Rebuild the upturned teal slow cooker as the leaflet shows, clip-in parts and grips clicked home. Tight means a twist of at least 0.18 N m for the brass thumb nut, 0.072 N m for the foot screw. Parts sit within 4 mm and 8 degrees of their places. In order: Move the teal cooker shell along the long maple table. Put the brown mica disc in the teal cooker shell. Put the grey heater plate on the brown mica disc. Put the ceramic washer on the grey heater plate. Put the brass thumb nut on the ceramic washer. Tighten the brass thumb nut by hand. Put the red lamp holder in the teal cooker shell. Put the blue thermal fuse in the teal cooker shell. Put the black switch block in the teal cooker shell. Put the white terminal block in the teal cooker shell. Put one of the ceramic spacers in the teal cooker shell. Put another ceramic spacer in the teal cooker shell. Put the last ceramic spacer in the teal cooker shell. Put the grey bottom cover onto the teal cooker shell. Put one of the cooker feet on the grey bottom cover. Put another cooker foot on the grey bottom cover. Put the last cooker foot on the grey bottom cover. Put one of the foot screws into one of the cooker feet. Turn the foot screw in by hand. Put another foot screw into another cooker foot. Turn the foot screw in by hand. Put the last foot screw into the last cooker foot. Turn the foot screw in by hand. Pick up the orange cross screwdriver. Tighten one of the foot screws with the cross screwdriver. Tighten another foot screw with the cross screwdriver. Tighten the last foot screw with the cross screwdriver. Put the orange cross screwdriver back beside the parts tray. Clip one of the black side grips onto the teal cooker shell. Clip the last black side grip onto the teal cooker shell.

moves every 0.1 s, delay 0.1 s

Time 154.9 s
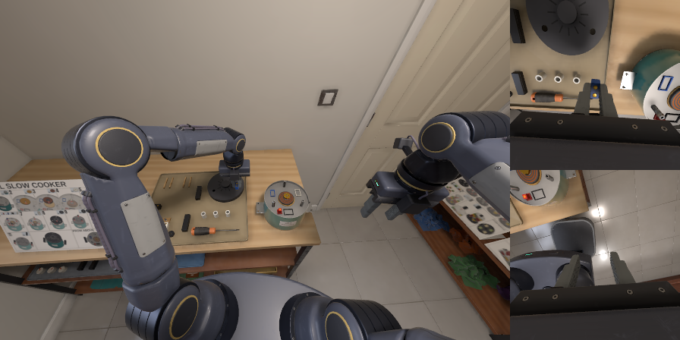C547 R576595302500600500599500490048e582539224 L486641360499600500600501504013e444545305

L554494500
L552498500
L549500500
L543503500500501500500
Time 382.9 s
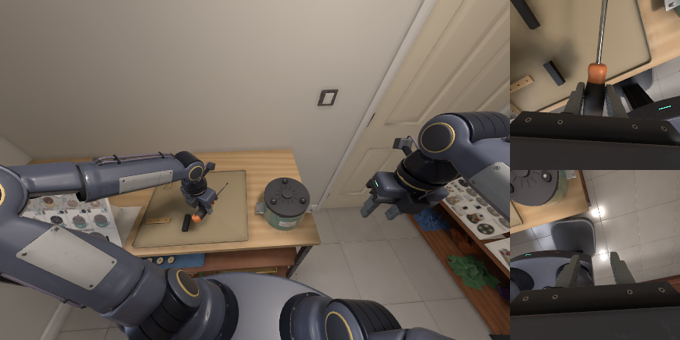C547 R576595303500600500599500490048e583539224 L456642332500600500591500459032e412545280

L506489503501473500500
L506488504500472500500
L506489504500473500500e503500502
L507489504500473500500e502500502
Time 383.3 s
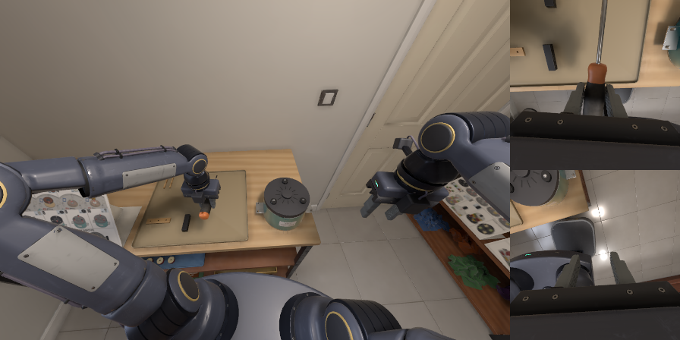C547 R576595303500600500599500490048e582539224 L459637334500600500600500499032e415543279

L507489504500473499500
L507488503500472500500
L506489503500472500500
L507489504500472499500
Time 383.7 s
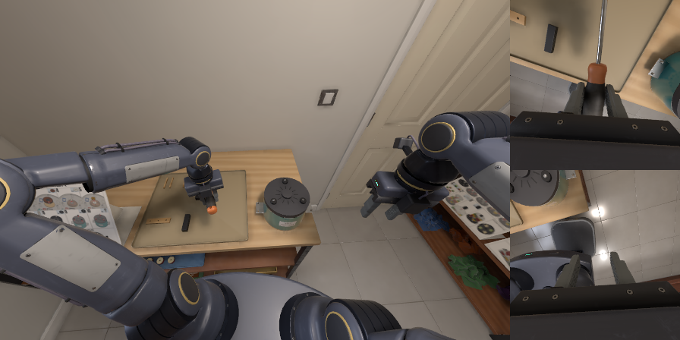C547 R576595303500600500599500490048e582539224 L462632336500600500590500544032e417542280

L508488504500473498500
L510487505499473497500
L511486505498474494500
L514486506496475491500
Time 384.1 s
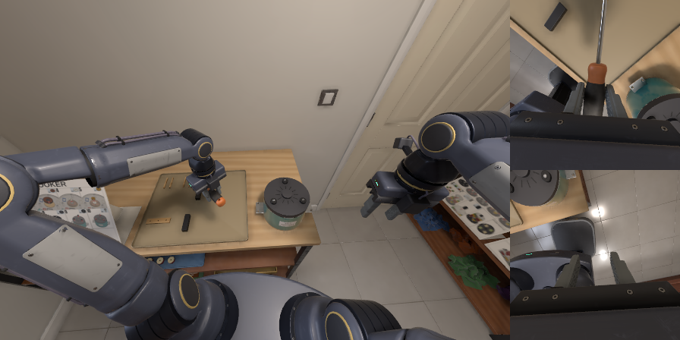C547 R576595303500600500599500490048e582539224 L466627338505600499565498576032e419542280

L516485507494477488500e496504505
L519484509492480484500e493506507
L521484509492483481500e492506507
L523484509492487477500
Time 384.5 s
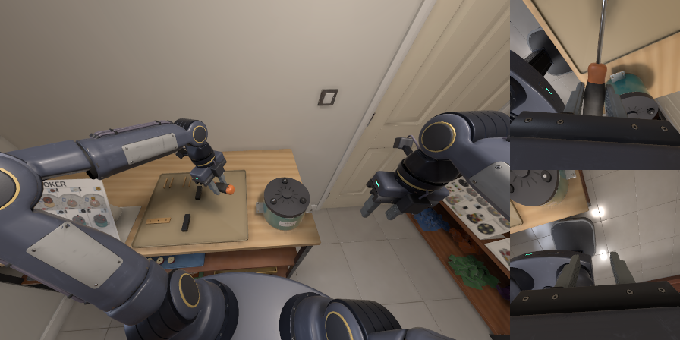C547 R576595303500600500599500490048e582539224 L473621342525597494541495591032e417543282

L523484509492491475500
L523483510492494474500
R499499500 L522483510493496474500
R496497504 L523483510493496473500
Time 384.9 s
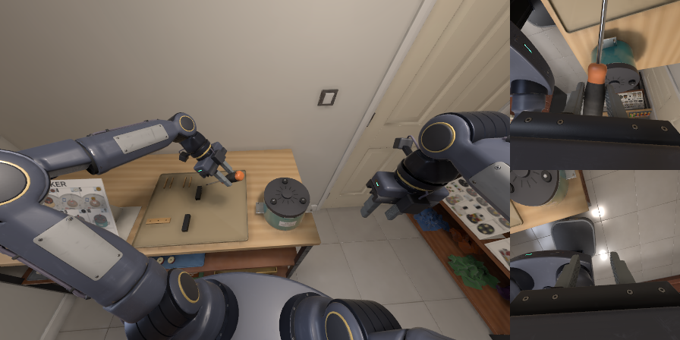C547 R576595303500600500599500490048e582539224 L483614346559580488527495596032e412547286

R491494509 L523482510493496473500
R484488520 L525482510494496474500e480526519
R477484529 L528482509494496474500
R471480536 L532482509493495474500
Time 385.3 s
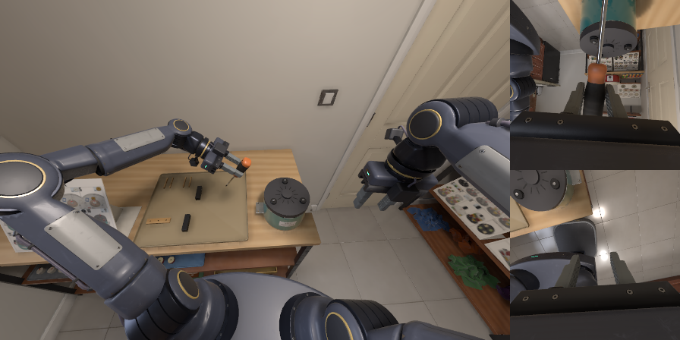C547 R571591309500600500599500490048e583538230 L493607351585550486520494598032e405556294

R469479538 L535484508493496475500
R468479540 L537486505494496479500
R469481540 L537489503496497483500
R469484539 L537493500497498488500
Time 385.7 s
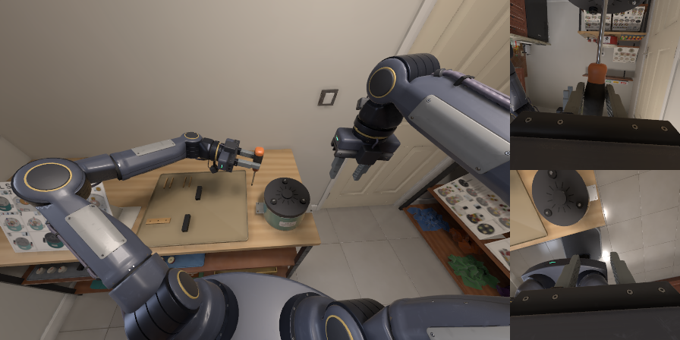C547 R557583326500600499599500490048e583535250 L508601354598518488512499599032e400570304

R470488538 L538496498498499491500e507524526
R473494534 L538498496499499495500e511519524
R476498530 L538500495500499497500
R477500528 L538502494
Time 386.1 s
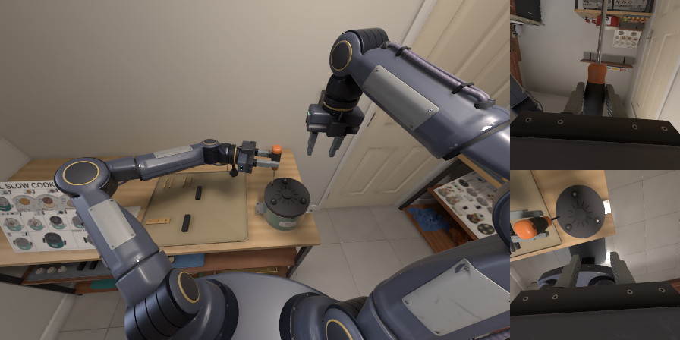C547 R545579341500600499599500490048e578537270 L524599354599506489511500599032e402579315

R479502527 L536503494
R483503521 L529502495
R489502513 L519501496
R495500506 L509500496
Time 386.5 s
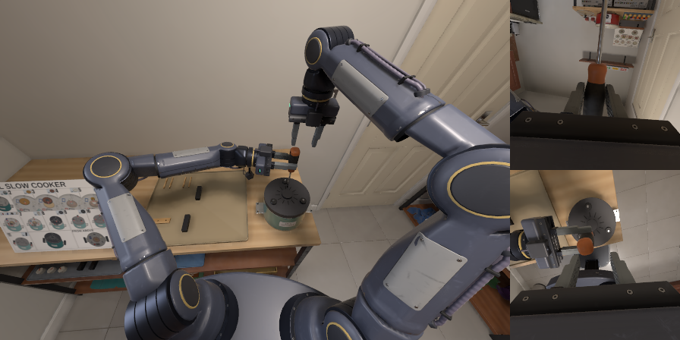C547 R537580352500600499599500490048e571540283 L537600353599505490510500599032e410582322

R498500501 L503499497
hold
hold
R501504499
R501510498
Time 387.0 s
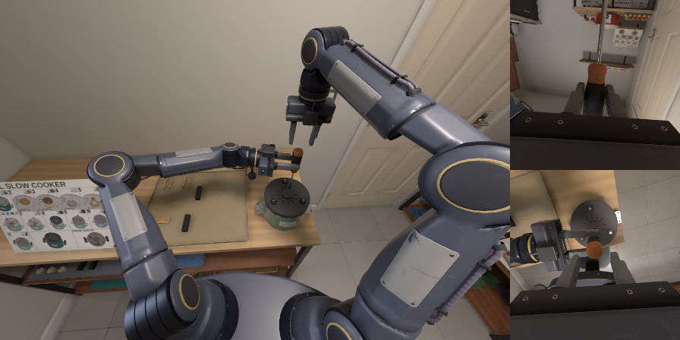C547 R536580353500600500599500490048e570540285 L539600353599505490510500599032e412583324

R500516498
R500518499501501500500
R500520499
R501519498
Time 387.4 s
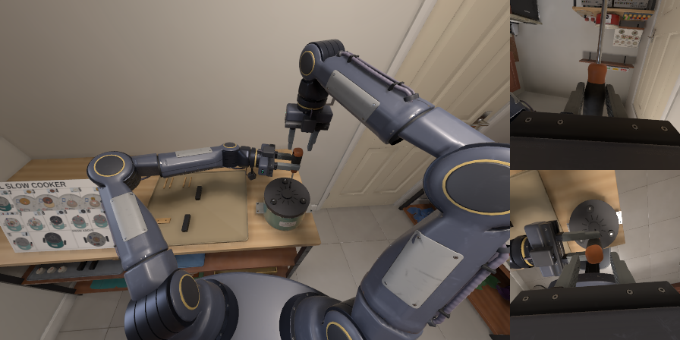C547 R536586353500600500599500489048e572540284 L539601353599505490510500599032e412582324

R500519499
R500518499
R500516499
R501511498
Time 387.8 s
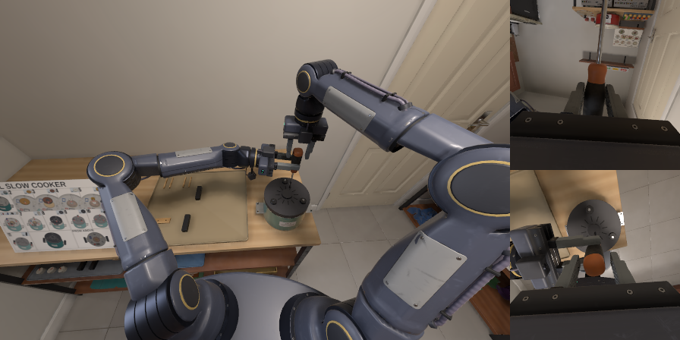C547 R535595353500600500599500489048e573540283 L539601353599505490510500599032e412582324

R501506498
hold
R500500499
R500500499500500500471
hold
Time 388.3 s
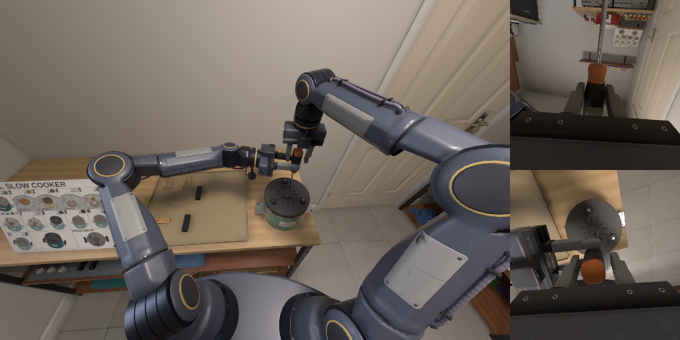C547 R536598353500600500599500489048e573540283 L539601353599505490510500599032e412582324

R500499499
hold
hold
hold
hold
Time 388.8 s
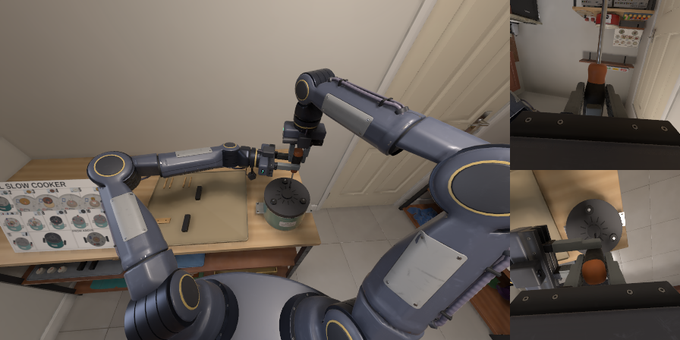C547 R535598353500600500599500489029e573540283 L539601352599505490510500599032e412582324

L500499499
hold
hold
L500499499500500500516
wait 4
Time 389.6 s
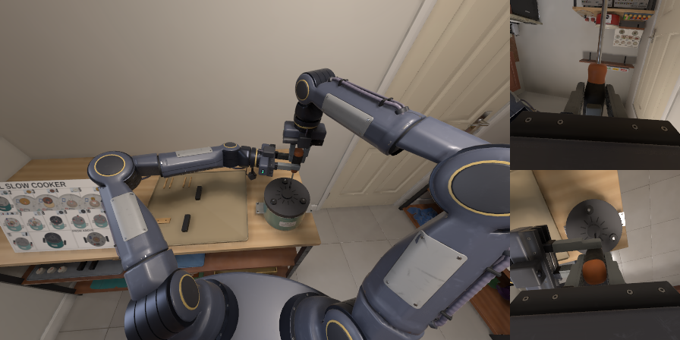C547 R536598353500600500599500489028e573540283 L539601352599505489511500599036e412582324

hold
L497500499
L491500499
L479499501
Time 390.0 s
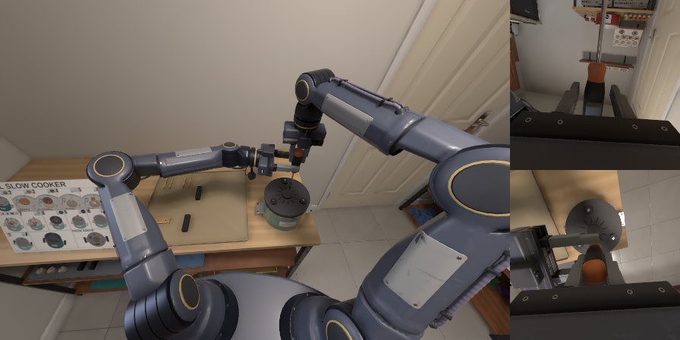C547 R536598353500600500599500489028e573540283 L538601353599505490510500599048e411582324

L466499502
L455500504
L450499504e474497475
L450499504e476497475
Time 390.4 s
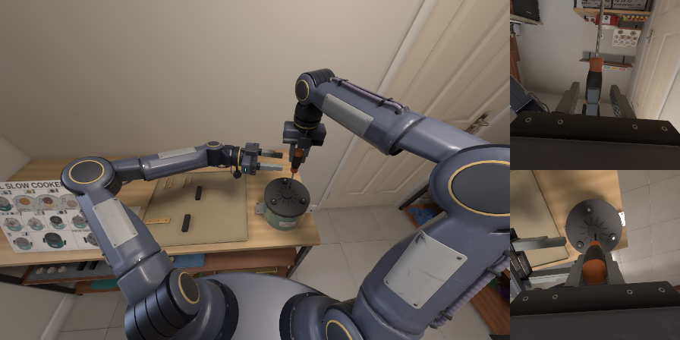C547 R536598353500600500599500489028e573540283 L522601354599505490510500599048e404580316

L452500504e479497476
L461500503e485498482
L473500502e491500488
L487499500e496500495
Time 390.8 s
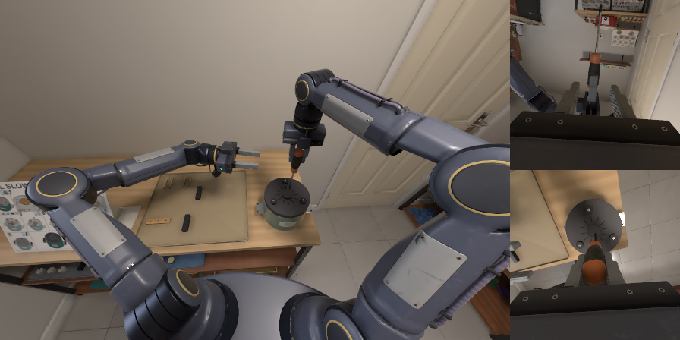C547 R536598353500600500599500489028e573540283 L504601356599505490510500599048e395579306

L496499499
hold
hold
hold
hold
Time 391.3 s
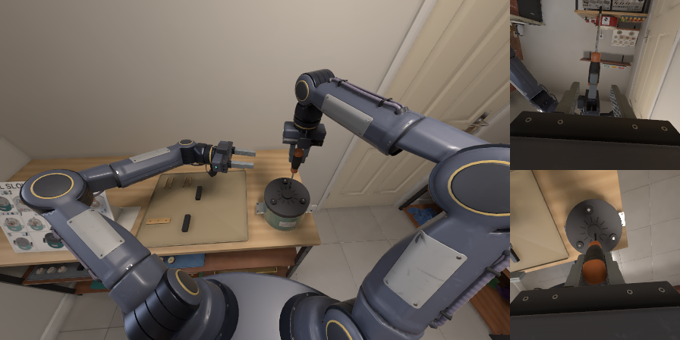C547 R536598353500600500599500489028e573540283 L501601356599505490510500599048e394579305

hold
L501499498
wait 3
R502499498500493500500
R504499497500484500500
R507499495500471500500
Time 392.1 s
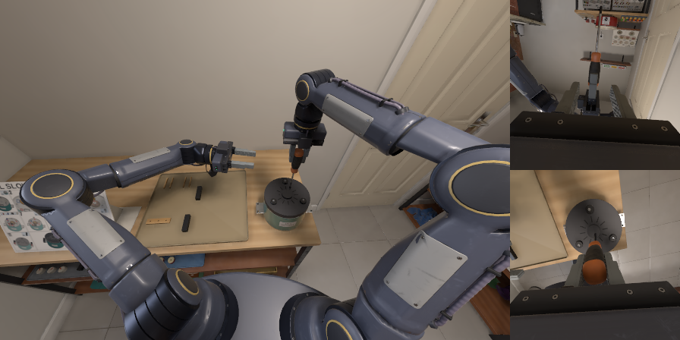C547 R536598353500600500600500496028e574540283 L502601356599505490510500599048e394579305

R509500494500461500500
R510500494499455500500
R510500494499454500500
R510499493500454500500 L501500499
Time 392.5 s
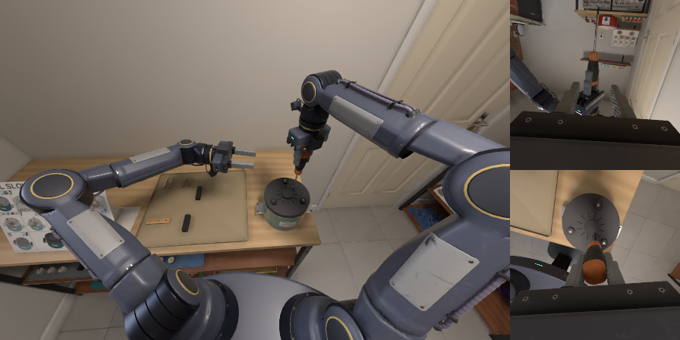C547 R540598351500600499586500552028e577541282 L501601356599505490510500599048e394579305

R510499493500453500500
R510499493500453499500
R510500493500453499500
R510500493500453500500
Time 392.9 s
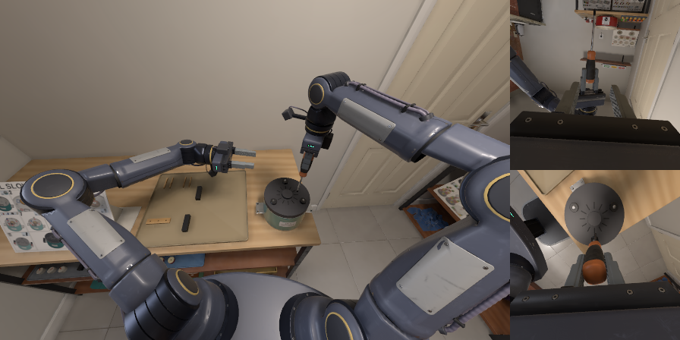C547 R544599349501600500533500594028e581541280 L502601356599505490510500599048e394579305

R510500493500453500500e511504497
R510500493500453500500
R509500493500455500500
R508503494500460500500
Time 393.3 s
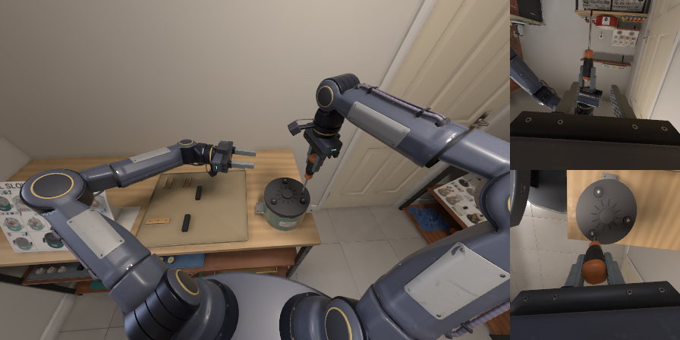C547 R548598346501600500465500594028e585542278 L502600356599505490510500599048e394579305

R506507495500468500500
R504509496500481500500
R502510497501492500500
R501506498
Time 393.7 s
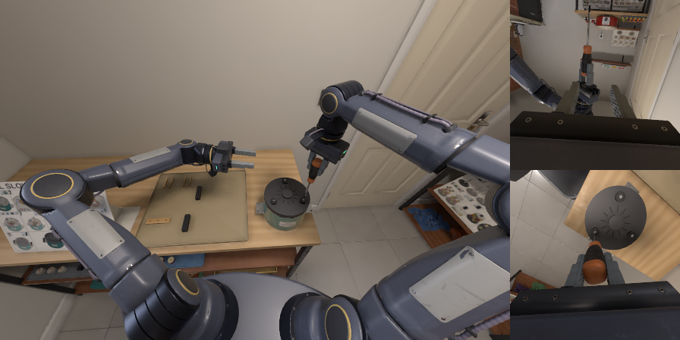C547 R550602345501600501432500573028e588542276 L502600356599505490510500599048e394579305

R501502499500500500500
R500499499
R500499499
hold
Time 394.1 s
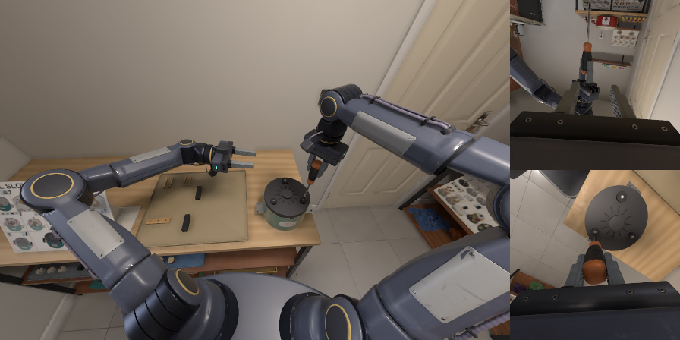C547 R550603345501600501431500573028e588542276 L502601356599505490510500599048e394579305

hold
R500501499
R500503499500500499500
R500505498
R500505498
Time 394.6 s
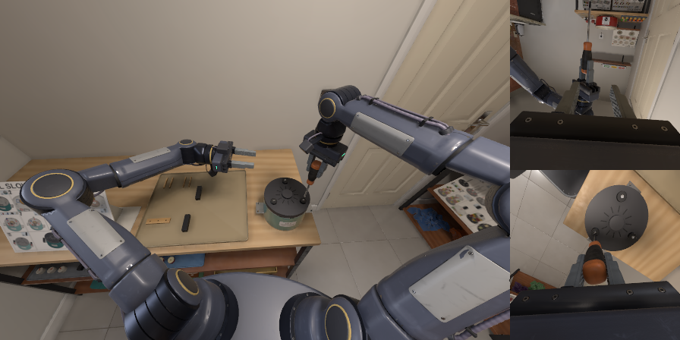C547 R550604345502600501431501573028e588542276 L502600356599505490510500599048e394579305

R501505499
R501504499501503500500
R501504499500519500500
R501504499500536500500
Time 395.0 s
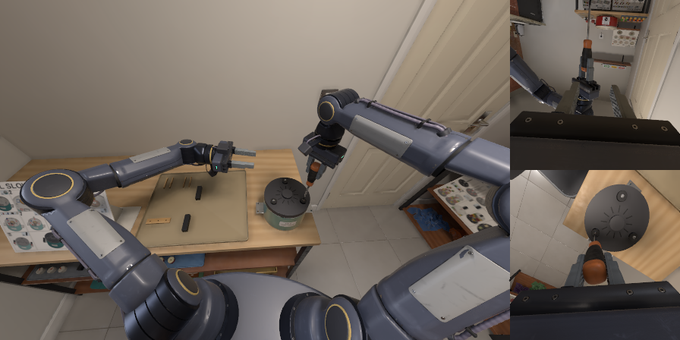C547 R550605345502600501435500576028e588542276 L502601356599505490510500599048e394579305

R501504499500545500500
R501504499500547500500 L501499499
R501504499500548500500
R501503499500547500500
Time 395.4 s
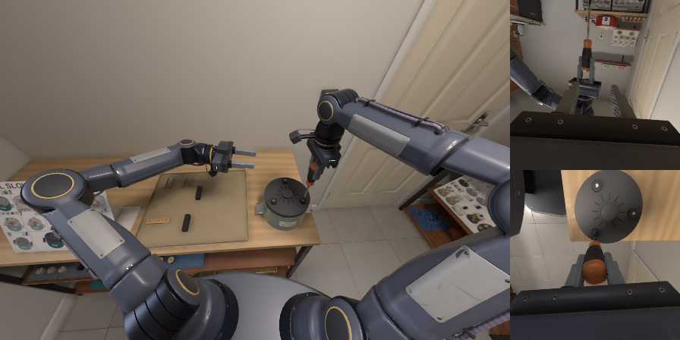C547 R550606345501600500494500600028e586541276 L502601357599505490510500599048e394579305

R501503499500547500500
R500503499500546500500
R500503498500547500500
R500503498500548500500
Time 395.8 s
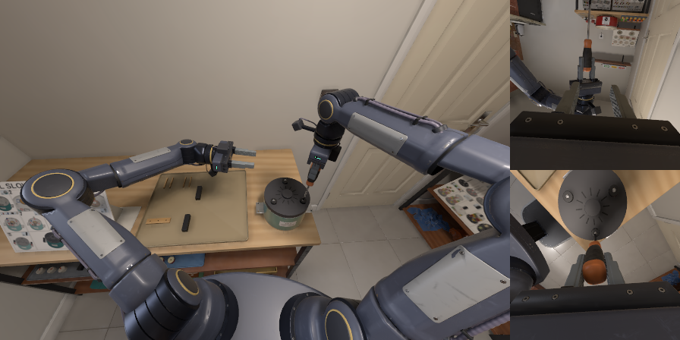C547 R550606345501600499565500576028e583540275 L502600357599505490510500599048e394579305

R501503498500547500500
R501503499500547500500
R500503499500548500500
R500503499500544500500
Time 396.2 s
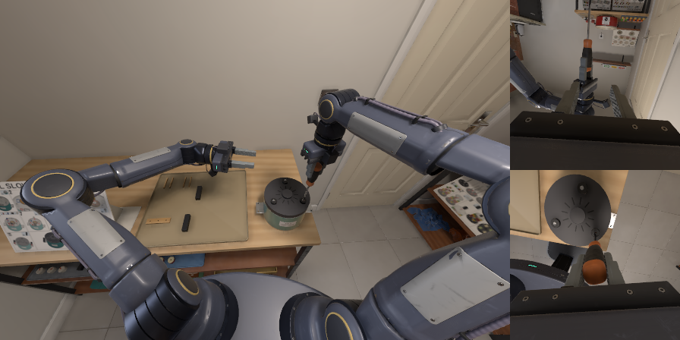C547 R550606345500600499596500526028e582539274 L502600357599505490510500599048e394579305

R500503499500528501500
hold
hold
R500503499500500500500
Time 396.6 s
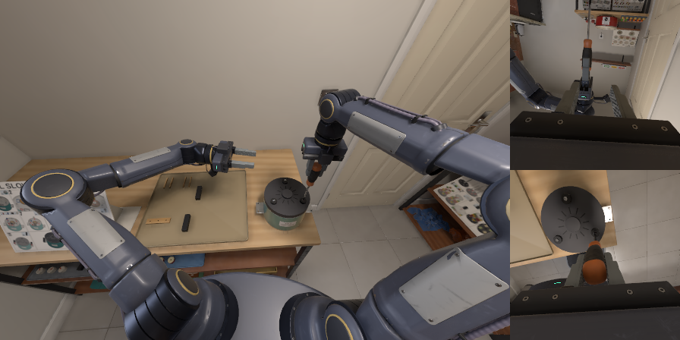C547 R550606345499600499600501493028e581538273 L502600357599505490510500599048e394579305

hold
R500503498500503500500
R500503498500519501500
R500502499500535501500
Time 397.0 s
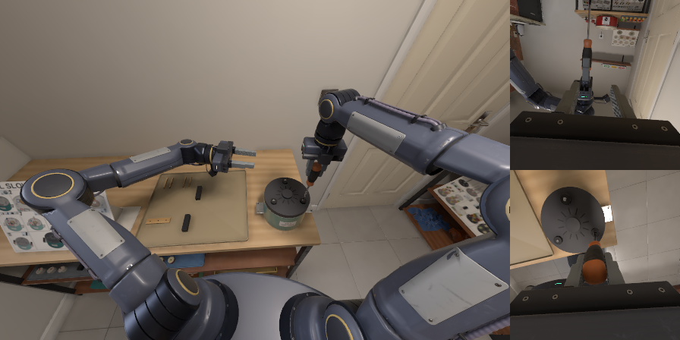C547 R550606345500600499599500488028e581538273 L502600357599505490510500599048e394579305

R500502499500543501500
R500502499500546501500
R500502499500546500500
R500502499500545500500
